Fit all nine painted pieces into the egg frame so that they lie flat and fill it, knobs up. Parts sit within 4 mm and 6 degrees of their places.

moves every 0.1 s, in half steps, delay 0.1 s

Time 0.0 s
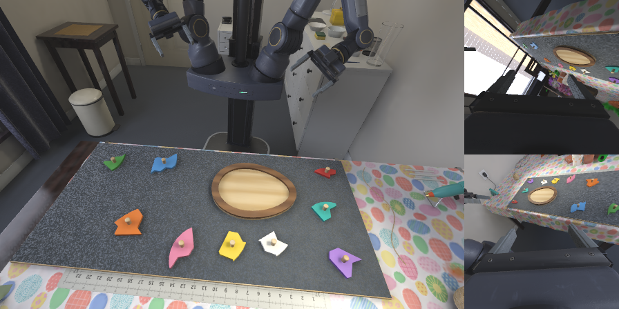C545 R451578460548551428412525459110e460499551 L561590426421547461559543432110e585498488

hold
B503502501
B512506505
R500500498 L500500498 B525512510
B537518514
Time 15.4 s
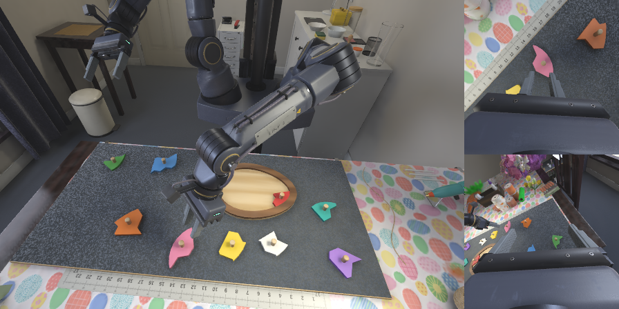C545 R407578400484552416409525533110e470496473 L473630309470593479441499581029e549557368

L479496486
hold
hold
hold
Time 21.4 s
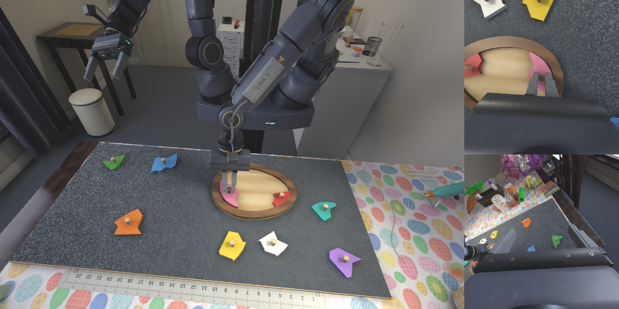C545 R407578400484552416409525532110e469495473 L501641347500595467400501504012e548525386

L496504500
hold
L500500500
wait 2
L500498502500498502517
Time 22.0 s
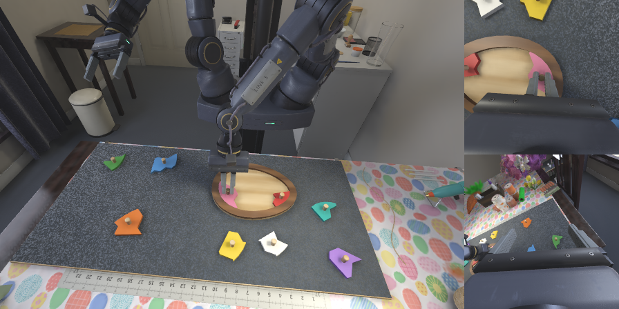C545 R407578400484552416409525532110e469495473 L500641347500595467400501504012e547526385

hold
L502498502500500500500
hold
hold
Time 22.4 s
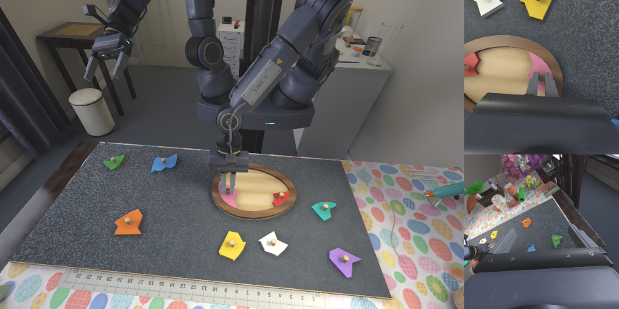C545 R407578400484552416409525532110e469495473 L500641347500595468400501503026e547526385

hold
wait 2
L504484500
L508466501
L524444498500504502500
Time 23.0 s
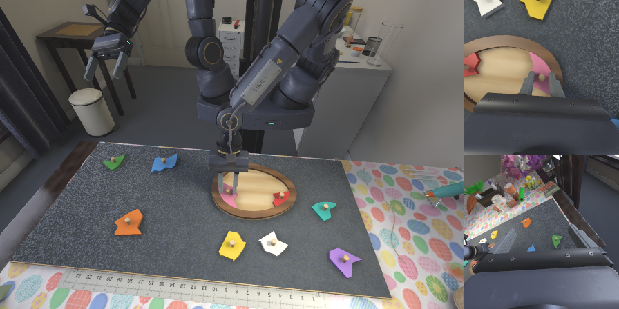C545 R407578400484552416409525532110e469495473 L500640347500595468400501503029e549524386

L545438494500510500500
L571448489500516500500
L592472487500520500500
L604490484500522500500
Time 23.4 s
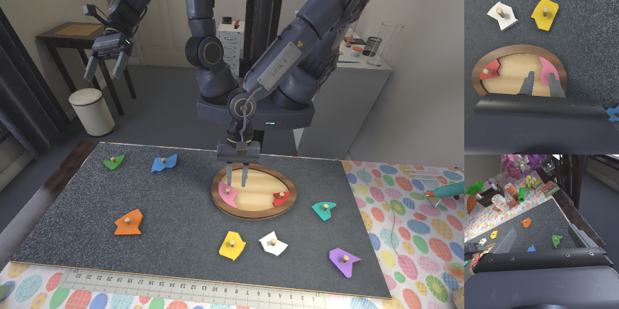C545 R407578400484552416409525532110e469495473 L510629345497595468401500511029e564517388

L604498484500522500500
L604500484500522500500
L604502486500522500500
L604502486500520500500e594502508
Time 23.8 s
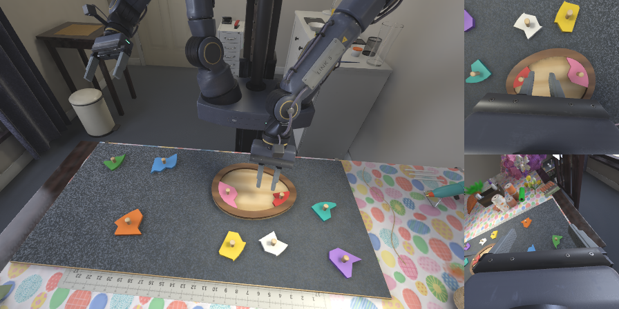C545 R407578400484552416409525532110e469495473 L532629342491595469404500527029e582514390

L604502486500520500500
L606502485500522500500
L600500486500522500500
L598500486500522498500
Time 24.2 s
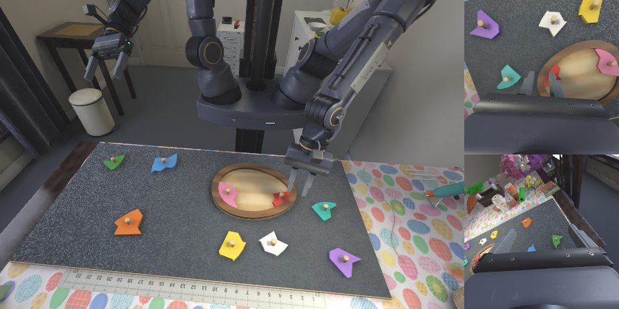C545 R407578400484552416409525532110e469495473 L553629339486595471409500541029e602516393

L590500487500520498500
L571502489500516500500
L549500493500510500500
L524500498
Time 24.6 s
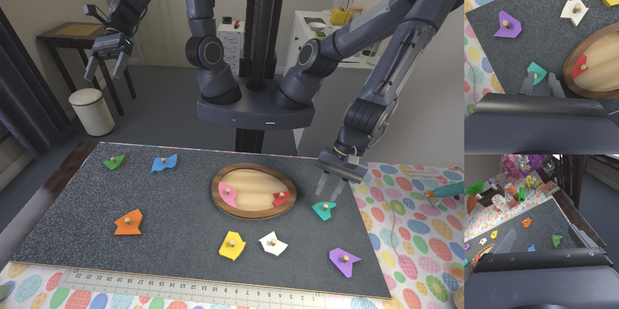C545 R407578400484552416409525532110e469495473 L570630336483595473415500552029e614520397

hold
hold
hold
hold
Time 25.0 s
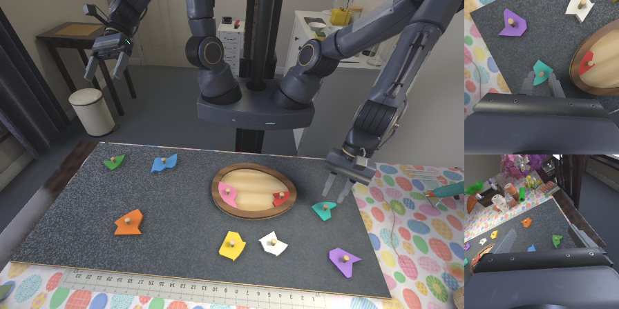C545 R407578400484552416409525532110e469495473 L571630336483595473415500553029e615520397

L500516502
L500534502
L500550502
L500552502
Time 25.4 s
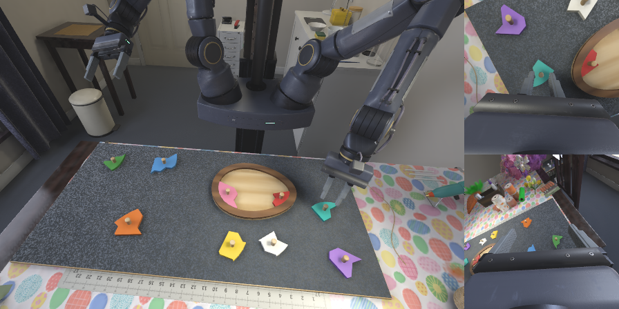C545 R407578400484552416409525532110e469495473 L571636336483595473415500553029e614522393

L500546502
L500536502
L500520502e501514488
L502506502e506508497
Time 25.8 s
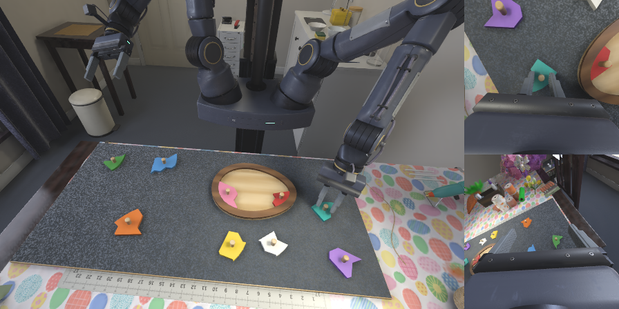C545 R407578400484552416409525532110e469495473 L571644336483595473415500553029e612526388

Le504502502
L502498502500502500470
L500498502
hold
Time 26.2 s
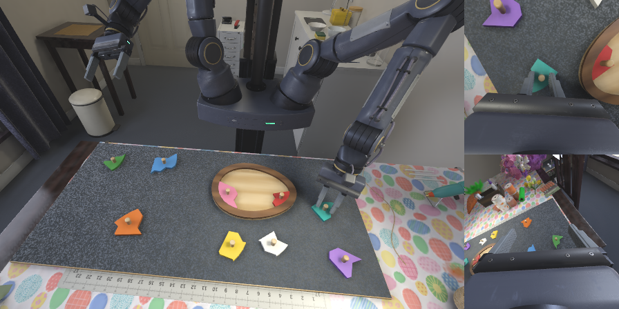C545 R407578400484552416409525532110e470496473 L572644336483595473416500554029e613527389

hold
hold
hold
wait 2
L500482502
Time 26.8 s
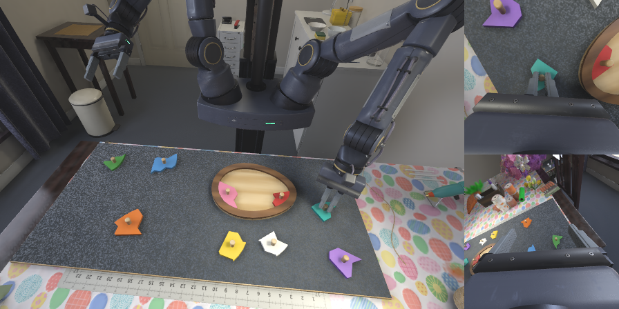C545 R407578400484552416409525532110e470496473 L571644336483595473416500554012e613527389

L496462504498498500500
L483438508498494500500
L462428516500490500500
L435440526502484500500
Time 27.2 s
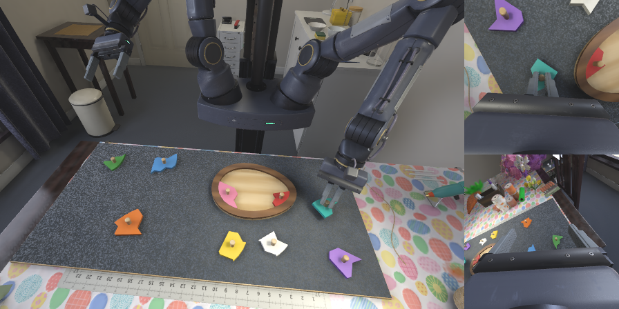C545 R407578400484552416409525532110e470496473 L569635337484595472414500551012e611520395

L412464535500478500500
L401486540500476500500
L399496540500476500500e405476488
L399500540500474500500e405486488
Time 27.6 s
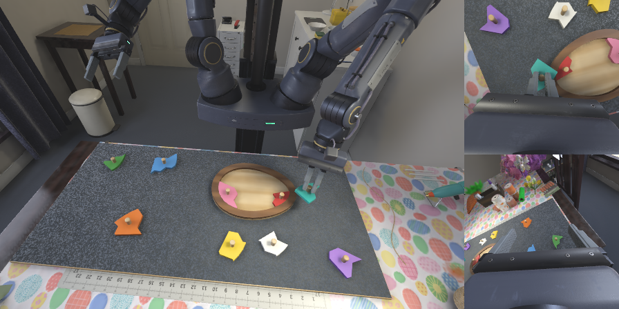C545 R407578400484552416409525533110e470496473 L552629344488595470408500538012e593512394

L399502542500474502500
L397502542500472502500
L399500540500474502500
L399500540500474500500
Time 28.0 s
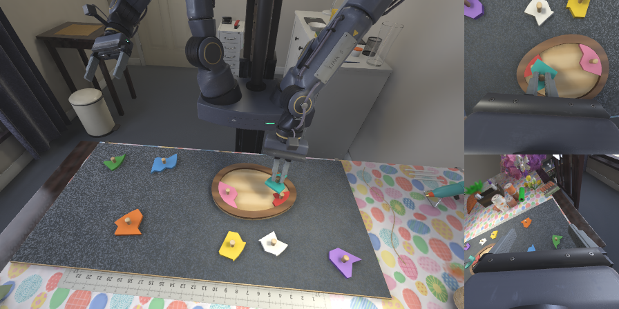C545 R407578400484552416409525533110e470496473 L531629352494595468402500520012e573511394

L399502542500474500500
L403508540500476500500
L412514535500480502500
L433518527500488502500
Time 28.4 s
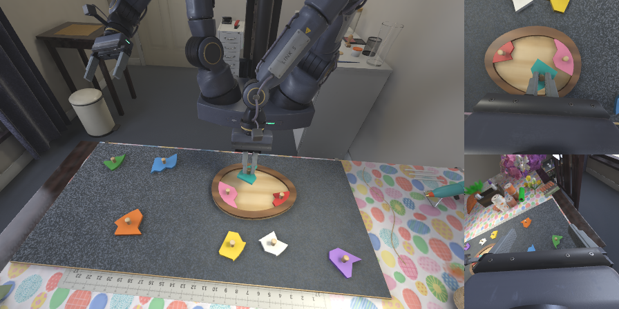C545 R407578400484552416409525533110e470496473 L510631359500595468400501503012e554514395

L458516520500494502500
L481510510
hold
hold
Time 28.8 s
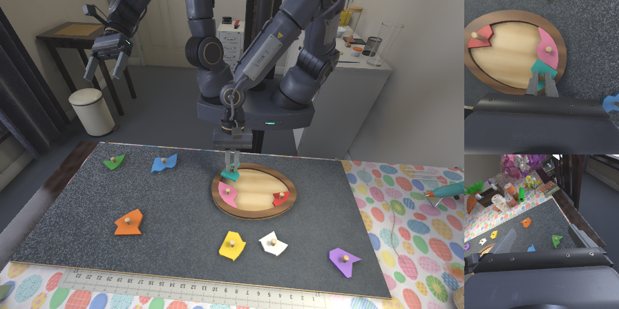C545 R407578400484552416409525532110e470496473 L502634363500595468400500499012e548516395

hold
hold
L504510500e497508490
L504522500502500498500
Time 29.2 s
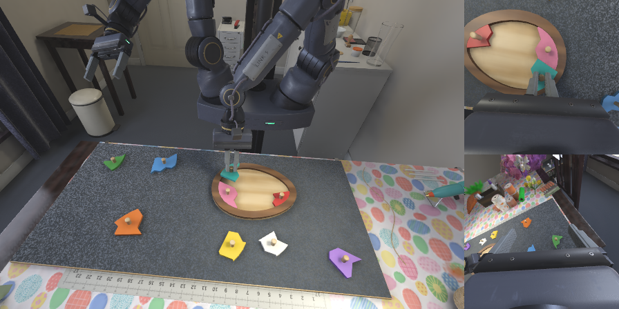C545 R407578400484552416409525532110e469495473 L502634363500595468400500499012e548516395

L504528502
L502524502500502500500
L502520502
L502516502
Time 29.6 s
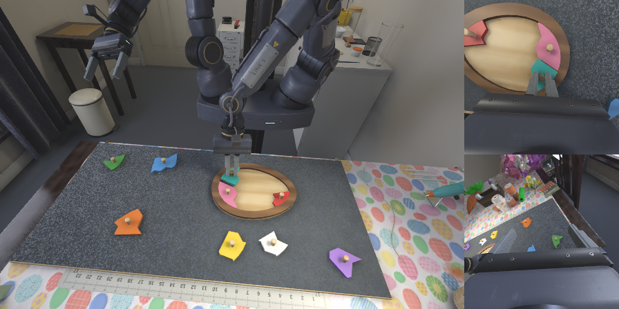C545 R407578400484552416409525532110e469495473 L503640363500595468400500500012e545519393

L498510502500498500500
L496506502
L496504502
L498502502
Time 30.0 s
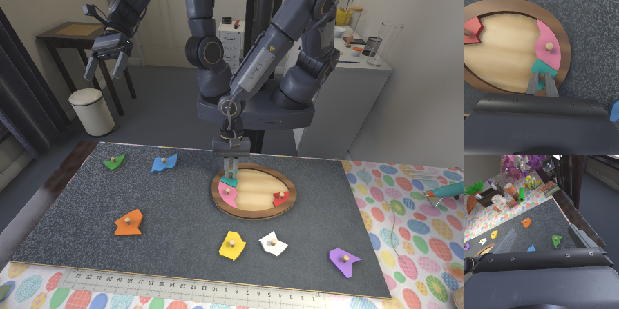C545 R407578400484552416409525532110e469495473 L502642363501595469400501499012e543521392

hold
hold
L500500502500500500517
hold
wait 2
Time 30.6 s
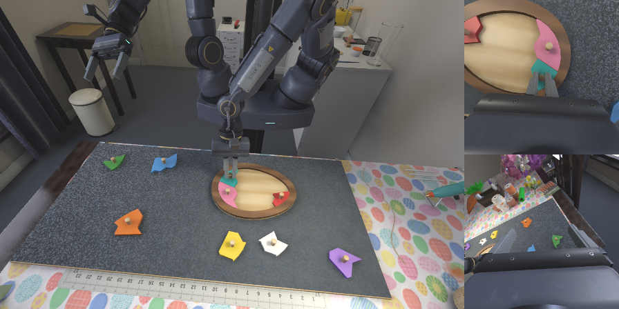C545 R407578400484552416409525532110e469495473 L502642363501595468400501499019e543521392

hold
L504498500
hold
hold
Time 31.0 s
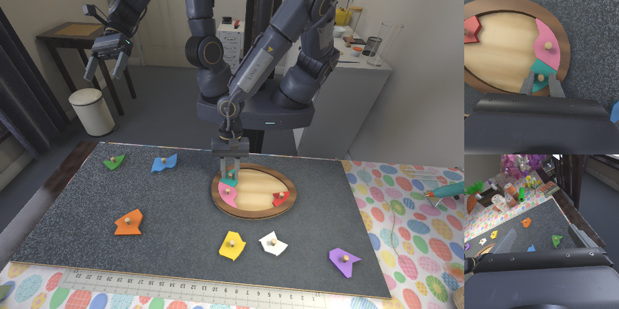C545 R407578400484552416409525532110e469495473 L501642363501595469400501499029e543521392

hold
L502482500
L504466496
L512446483
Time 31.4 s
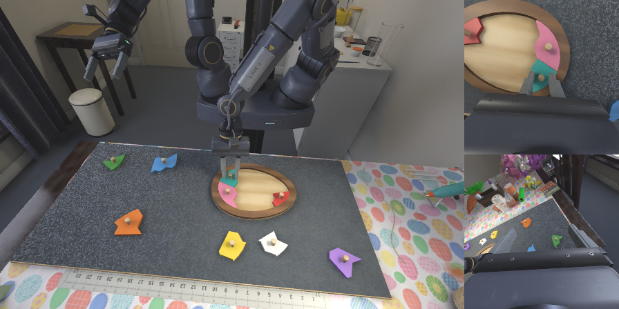C545 R407578400484552416409525532110e469495473 L502639362501595469400501499029e545519393

L522436466498502500500
L532446441
L542470422498504502500
L548488408
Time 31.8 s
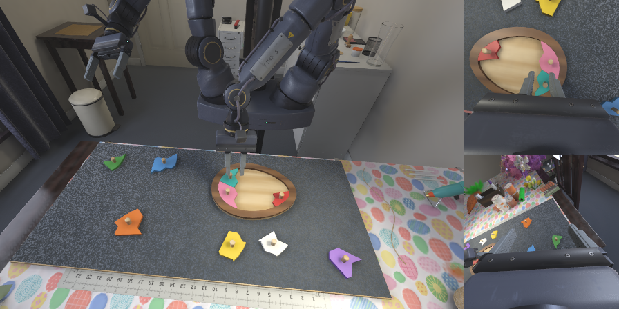C545 R407578400484552416409525532110e469495473 L507629351500595468400501500029e557516391

L549496409498504500500
L549502409498504500500e546528462
L549502409496504500500e546530462
L550502407496504500500e542532466
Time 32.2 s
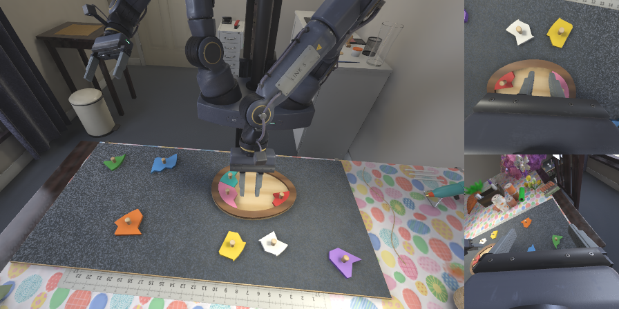C545 R407578400484552416409525532110e469495473 L517629332499594467400500503029e566521384

L549500409
L547502412498504502500
L542500420
L532500439498502502500
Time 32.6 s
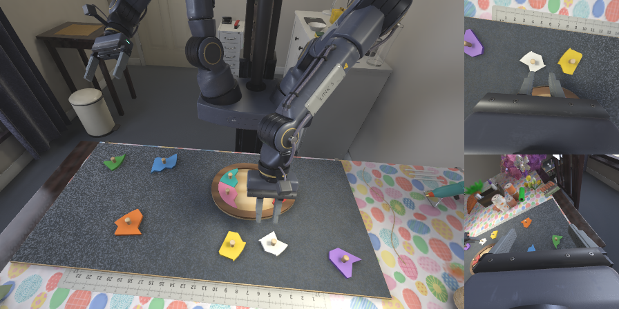C545 R407578400484552416409525532110e470496473 L527630313498594466400500506029e574528377

L520500460498502500500
L512498481
hold
L502498500
